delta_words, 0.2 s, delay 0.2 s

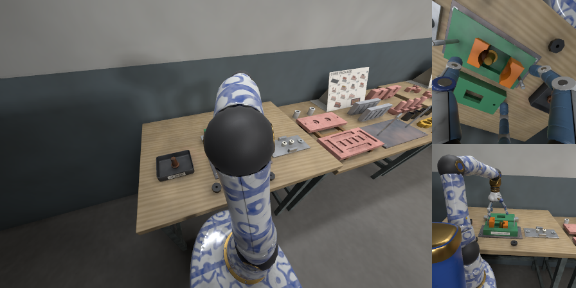R 78 446 462, 0 100 0, -95 0 -30, 115, tips 0 -85 146, 49 28 147, -48 28 147. Base. Head -18 46. Camera 604, 0 72 70, 100 0 0

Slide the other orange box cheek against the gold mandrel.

R right 1 down 22 away 1 ccw 1 close 1t500500500i500500500m499500500 B500500500
